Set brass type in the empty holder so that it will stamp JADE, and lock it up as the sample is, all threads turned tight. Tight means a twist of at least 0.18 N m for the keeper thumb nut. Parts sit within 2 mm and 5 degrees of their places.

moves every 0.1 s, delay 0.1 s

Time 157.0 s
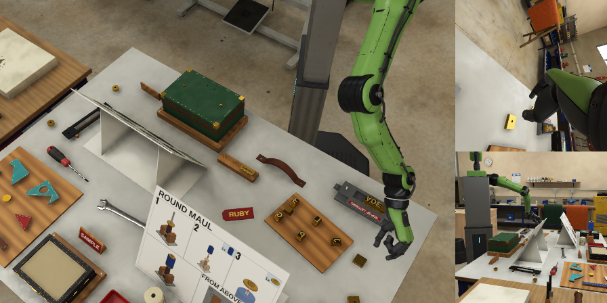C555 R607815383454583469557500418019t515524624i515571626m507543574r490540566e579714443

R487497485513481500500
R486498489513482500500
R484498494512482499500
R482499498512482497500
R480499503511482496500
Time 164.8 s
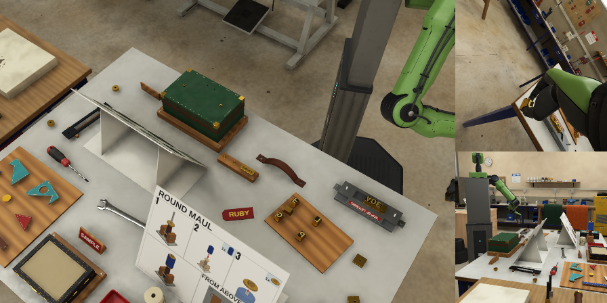C555 R666812429472596502472494404009t517530624i515562626m507545562r490543556e614747459

R499500500 B481501438
B479501432
B479501430
B480501433
Rt500512497i502488496 B482501441
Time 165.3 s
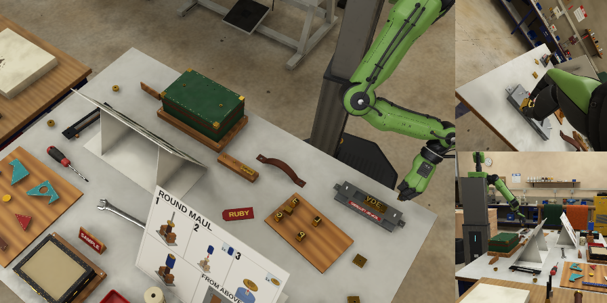C555 R627813430473596508451494413009t517530624i515562626m507545562r490543556e584747472

B485501453
B490500468
R502499500 B495500486
R503499499500500500500
hold
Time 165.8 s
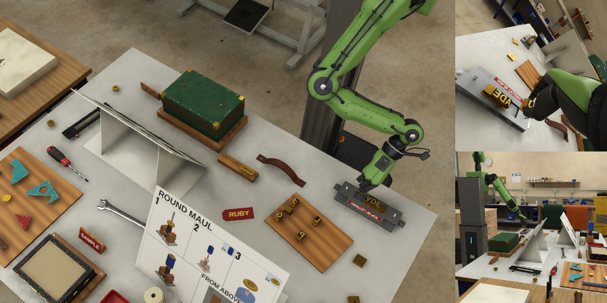C555 R602813436475596512439494421009t516529624i515561626m507545562r490543556e566746484

hold
hold
hold
hold
hold
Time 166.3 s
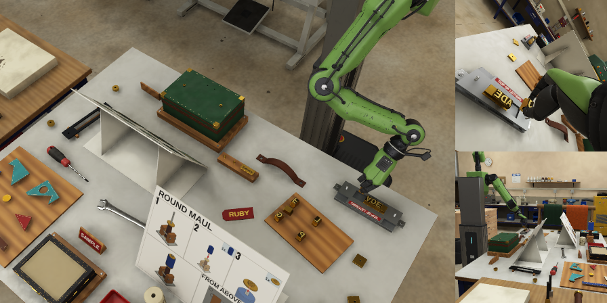C555 R603812436475596512439494421009t516529624i515561626m507545562r490543556e567747483

hold
hold
hold
R502512498502499499500
R504523496505497498500
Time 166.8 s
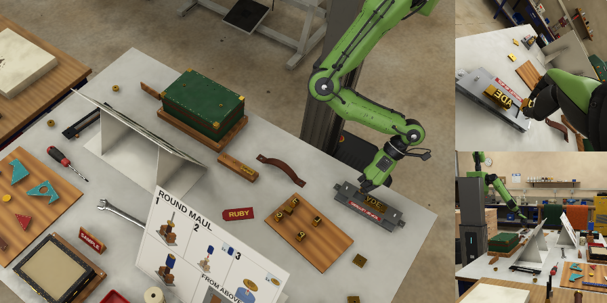C555 R603812436475596512439494421009t516529624i515561626m507545562r490543556e567747483

R503524497504498498500
R502518499502499498500
R500514500502500498500
R500511500
R502507499
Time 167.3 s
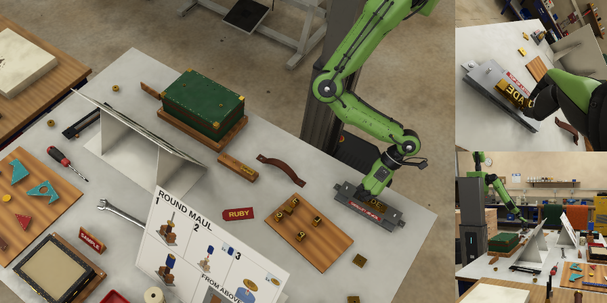C555 R604824435478596518441501419009t516529624i515561626m507545562r490543556e571751486

R503503498500500499500t499512497
hold
hold
hold
hold
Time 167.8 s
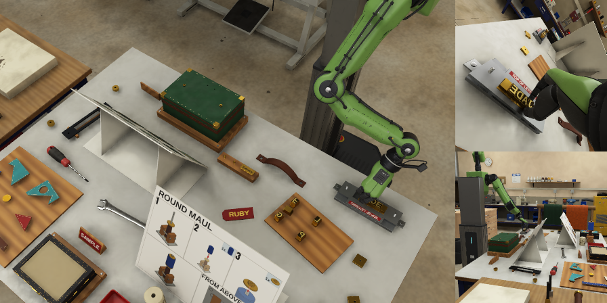C555 R605825434479596518441502419009t515529624i515561626m507545562r490543556e572751486

hold
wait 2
Rt501506498i501494498
Rt500501500i500500501
Rt500498500i500501500
Rt500497500i500503500
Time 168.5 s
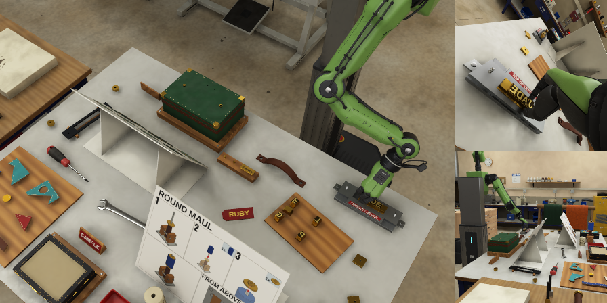C555 R605825434479596518441502419010t515528625i515562626m507545562r490543556e572751486

R500501500t500496500i500504499
Rt500496500i500507500m500500502r500499502
Rt500498500m500497504r500499505
Ri499506500m500499508r500499505
Rm500499507r500499506
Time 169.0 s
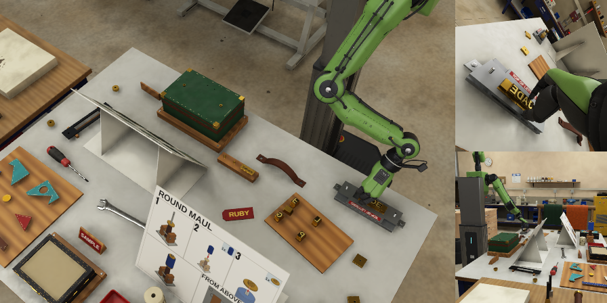C555 R605825434479596518441502419017t515524624i515568626m507543565r490542559e572751486

Rt500501500m499500506r500499505
R500497500t500499500i500502500m499500504r500499504
R500491501499500501500
R501485500498500502500i500499500
R501479500498500503500i500498500m500501501
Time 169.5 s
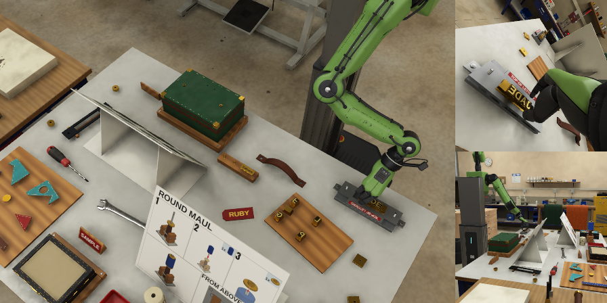C555 R605823434478596517441501419019t515524624i515573625m506543573r490541566e571751485

R495475492496493503500
R484475478494480504500
R476481468495472504500
R475492466497470503500
R475502468499471501500
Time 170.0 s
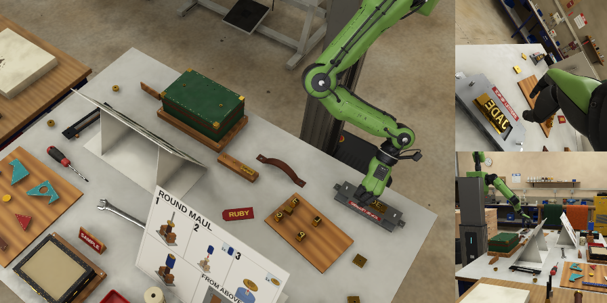C555 R597811424470595501468491406019t515523624i515571625m506543574r490541566e561738478

R474507470502473499500
R473508471504475499500
R473506472506476499500
R474503474508477499500
R475501475510478499500
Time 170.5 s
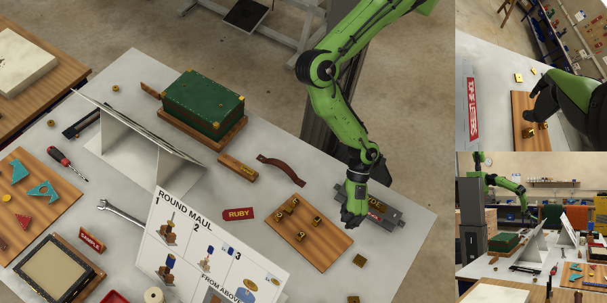C555 R583815408472596494515498401019t515523624i515571625m506543574r490541566e554713464

R475500478511479500500
R472499483511480499500e507485488
R471498491511481497500e501494498
R469496499510483495500
R468496507510484494500
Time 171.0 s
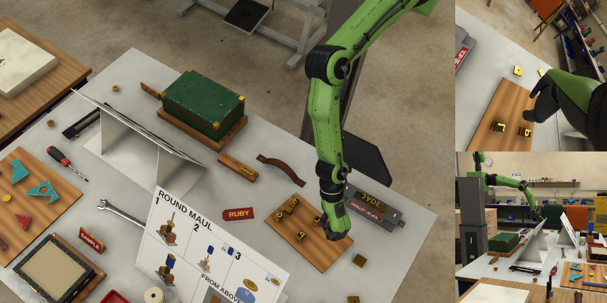C555 R568814400476597503551515415019t515523624i515571625m506543574r490541566e558702455

R469495513509484492500
R467496521506483490500
R463500530502483489500
R464508536497487490500
R470517536494491493500
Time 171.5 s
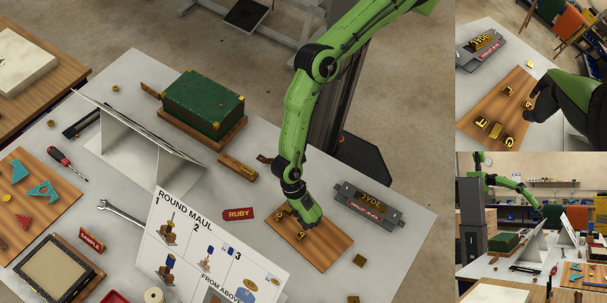C555 R550813410490599507576512436019t515523624i515571625m506543574r490541566e553707463

R480520530493495496500
R489517521495498498500
R495511512497499499500
hold
hold
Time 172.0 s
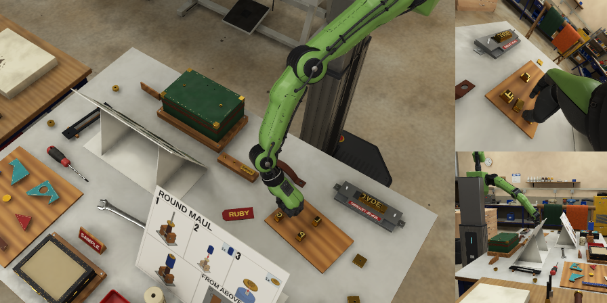C555 R542821422496600497580501441019t515523624i515571625m506543574r490541566e550720476

hold
hold
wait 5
R504503506501500499500
R507506511502500499500
R505510509500501500500
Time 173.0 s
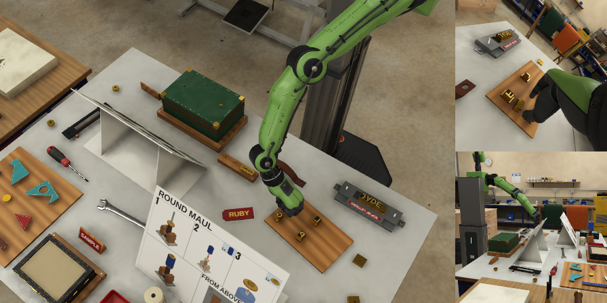C555 R543822423496600497580502441019t515523624i515571625m506543574r490541566e550720476

R502512504498502501500t500504500i500496500
R501510501497502501500t500505500i500495500
R500506500498501501500t500505500i500495500
Rt500505500i500494500
Rt500504500i500495500
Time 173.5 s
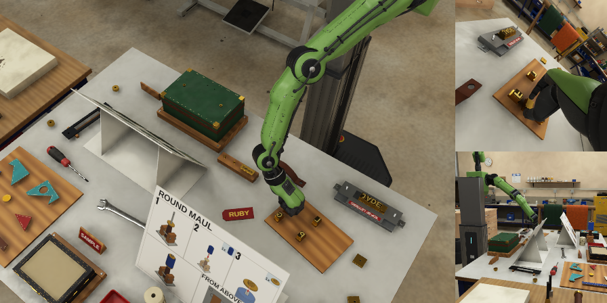C555 R544827425495600495579501439013t515528624i515567626m506544574r490541566e550723479

Rt500502499i500497499
Rt501506498i501494498m500500499r500500499
Ri501493498m500500497r500500497
R500497500501500500500t501508498i501493498
R501492500503499499500t501508498i501492498m500500497r500500497
R500482500505497497500t500509498i501491498m500500497r500500497
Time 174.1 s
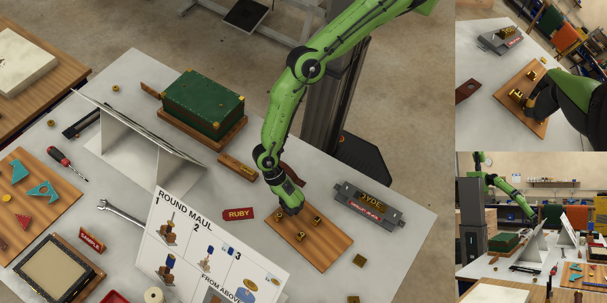C555 R544826425495600496579501439009t515530624i515563625m506544572r490541563e550723478

R502475496508497496500t501510497i502490497m500500497
R512470482512502499500t501511497m500500497r500500497
R525470468514508502500
R537480461510514505500i501490497m500500497r500501497
R544492461505517506500
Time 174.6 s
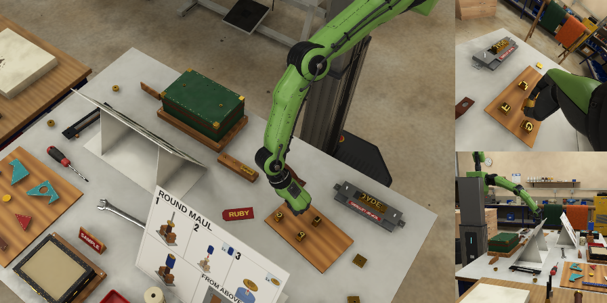C555 R550813416497599515575512436008t515531624i516563625m506544567r490541559e552707464

R546499465499518507500
R545501470495518507500m500500497r500501499
R543501478492518506500
R540500486491517505500
R535500496491518504500
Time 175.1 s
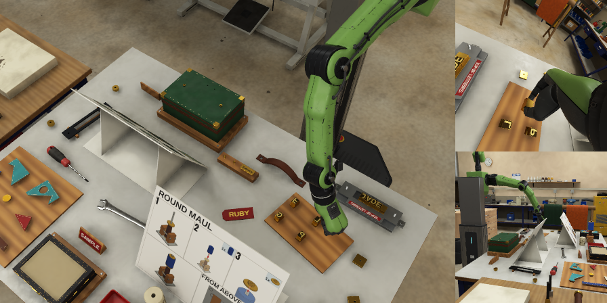C555 R574812401490599512549515414008t515531624i516563625m506544563r490542557e560700453

R531500505491518503500
R526500514491519502500
R522499521491520500500
R519498528491521499500
R518497533492522499500
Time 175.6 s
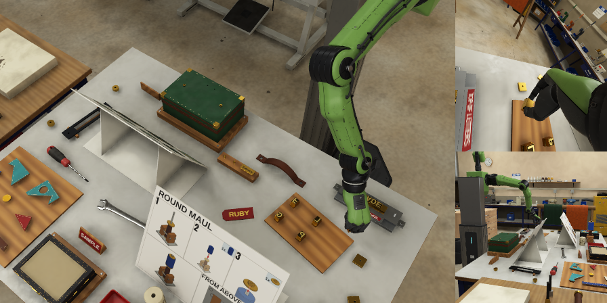C555 R588812405488599501519503402008t515531624i516563625m506544563r490542557e560700454

R517497538493523498500
R516497540495524498500
R514500540497527498500
R511504539499528498500
R509511534501527497500
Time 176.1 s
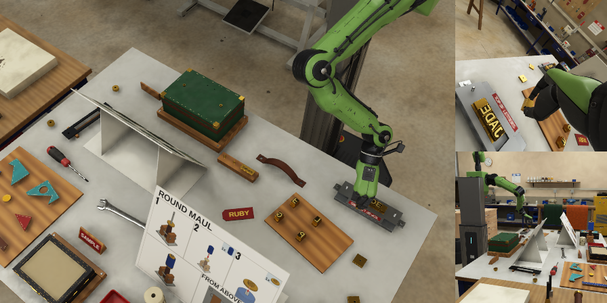C555 R597811424490599495474493404008t515531624i516563625m506544563r490542557e553719470

R507516527502523497500
R505516520503517498500
R504512513502511499500
R502506507
R501502502501501500500
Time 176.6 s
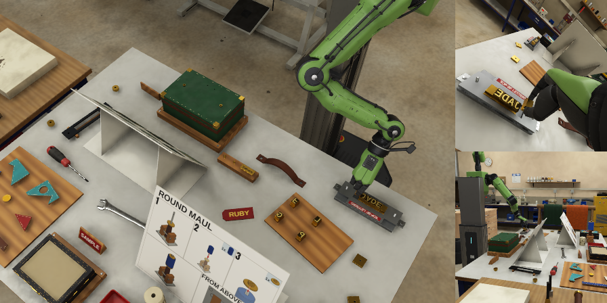C555 R601818437494600501440498420008t515531624i516563625m506544563r490542557e557738485

R500500501
R500500500500500500500
hold
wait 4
R500501502500502500500
R499503502500503500500
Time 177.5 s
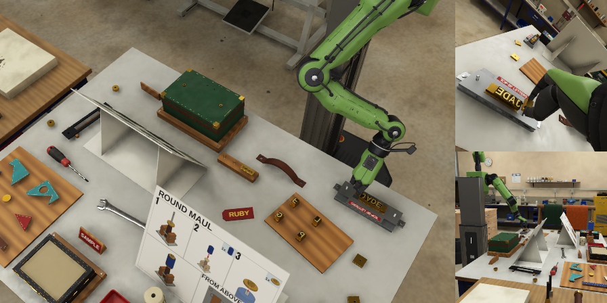C555 R601818438494600502439498420008t515531624i516563625m506544563r490542557e558739486

R499506501501502500500
R500508500
R500509500501500500500
R500509500501500499500
R500507500
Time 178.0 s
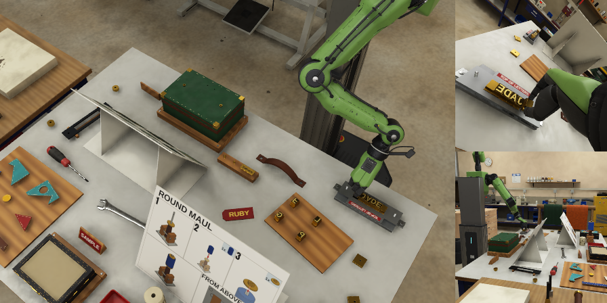C555 R600822438495600504437500422008t515531624i516563625m506544563r490542557e559742487

R500505500
R500504500501500500500
R500504500
hold
hold
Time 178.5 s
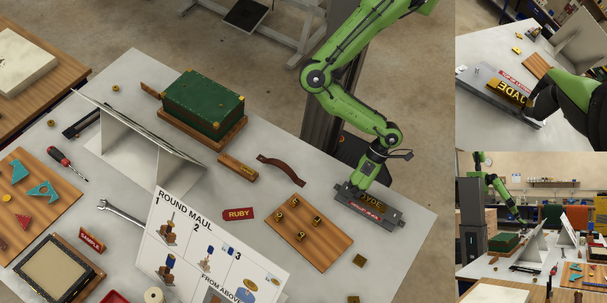C555 R600825438495600505437501422008t515531624i516563625m506544563r490542557e560743488

hold
Rt501505499i500495499m500501500
Rt500499500i500499500m500500501
Rt500498500i500501500m500499500
Rt500497500i500503500m500499500
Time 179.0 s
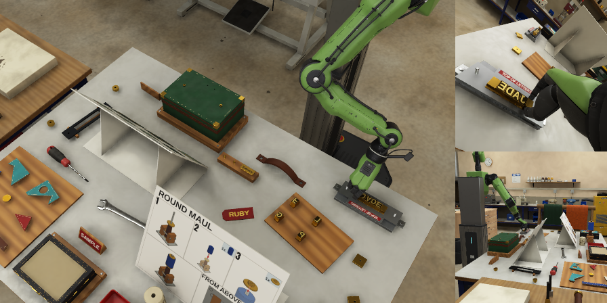C555 R601825438495600505437501422010t515530624i515564625m506544563r490542557e561743488

Rt500497500i500503500
Rt500498500
Rt500498500i500502500m500500505r500499504
Rm500500506r500498506
R500497500t500497500i500503500m500499507r500498506
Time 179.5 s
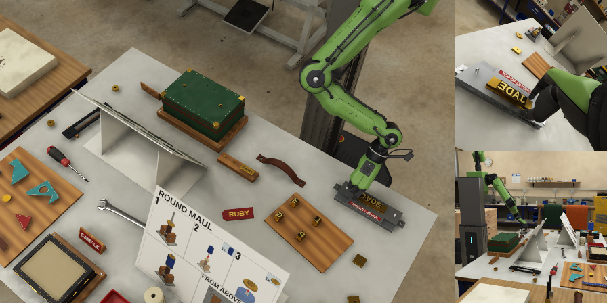C555 R600825438495600505437501422014t515526624i515567625m506543565r490542559e561743488

R500492501499500501500r500499505
R501485501498500501500m500499503r500500504
R501478501497500501500m500500502
R500481501497499501500m500500502
R500490500m500501502
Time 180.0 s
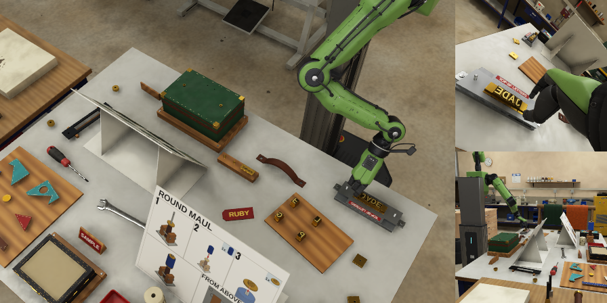C555 R601818438494600502438498422017t515524624i515570625m506542572r490540566e558740486

R500498500
hold
Rm500501501
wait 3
Rt500498500i500502500m500500501
Rt500491502i501511502m499501510
Rt500479502i502522502m498514535
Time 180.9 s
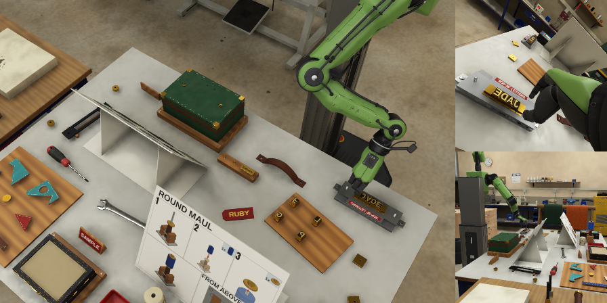C555 R601816438494600501438497422019t515523624i515571625m507543574r490541566e557738485

Rt501473500i506529499m498542547
Rt501473497m499554539
Ri506514497m502547517
Rt500491498m502527502
Rm502512499
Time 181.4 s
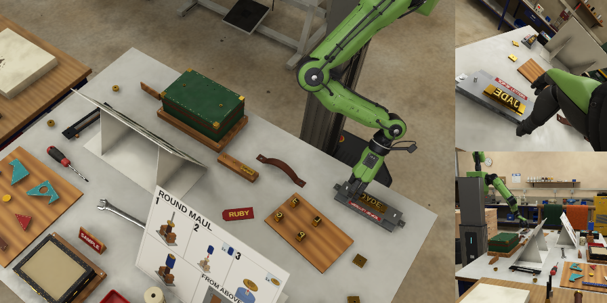C555 R601816438494600501438497422093t515491624i522603625m505594626r490541566e557738485

hold
Rm500502500
hold
R499498498500499501500t500510501i500495501m500494500
R497490491500494505500t500517501i500488501m500487500
R494481482499487510500i500487501
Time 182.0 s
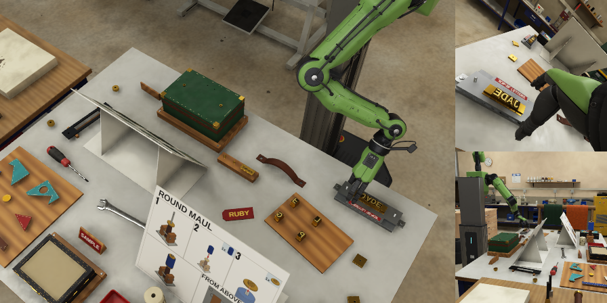C555 R600816438493600501438496421096t515490623i524604625m506605625r490541566e557738485

R491472473499481515500t500513500i500489500m500488500
R489466468499477519500i500489500m500488500
R489465466499476522500t500508500i500489500m500488500
R490465466500476523500t500506500i500499500m500499500
R491466467500477523500t500511500i500499500m500499500r500500498
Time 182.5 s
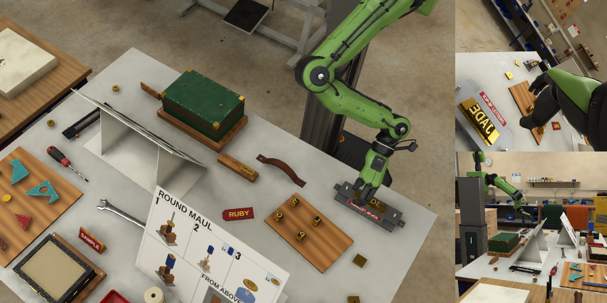C555 R594801423466594493472483405060t515510624i523584626m506584625r490541566e556724470

R492468469499478523500t500501500i500499500m500499500r500499500
R494472472499481522500t500503500i500495500m500495500r500500499
R496477477500485520500t500496500i500497500m500497500r500500501
R498483484500490515500
R499489490499494509500
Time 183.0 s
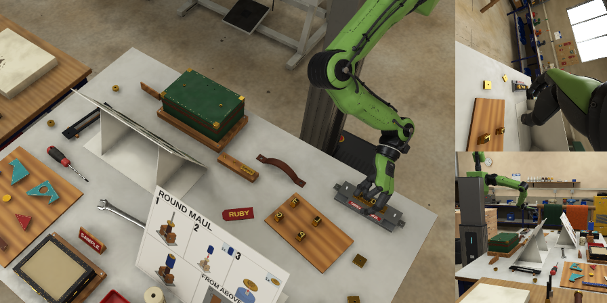C555 R589785407437574475517481403051t515515624i523581626m506581625r490540565e561703453

R499494495499497504500
hold
hold
R500500500500500500500
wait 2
B497500500
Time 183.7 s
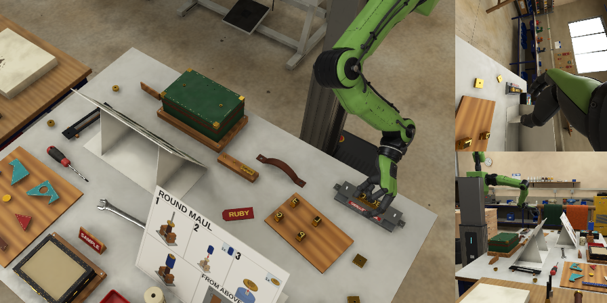C555 R589782404433568471524483404053t515513624i523581626m506581625r490540566e563700450

B491500500
B485500500
B479500500
B473500500
B468500500
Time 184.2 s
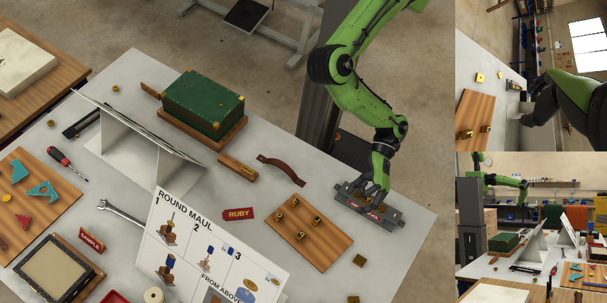C555 R583782408433568471524483405053t515513624i523581626m506581625r490540566e559700453

B463500500
B458500501
B452500502
B448500502
B444500502
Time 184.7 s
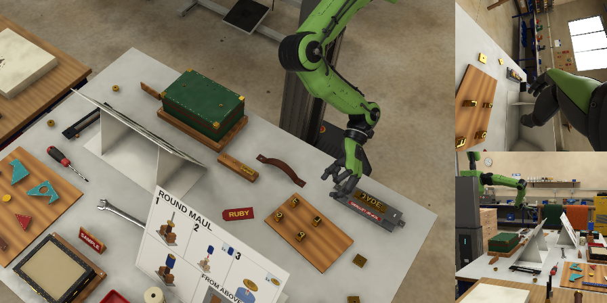C555 R566782421433568470525483405053t515513624i523581626m506581625r490540566e542700465

B440500502
R500500501 B436500502
B434500503
B431500503
B429500503
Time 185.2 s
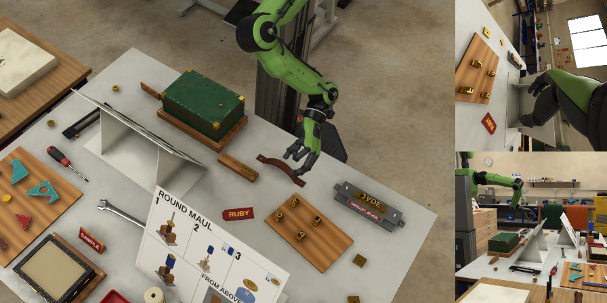C555 R537782442433568470525483405053t515513624i523581626m506581625r490540566e511700487

B427500503
B426500503
B425500503
B425500503
B425500503
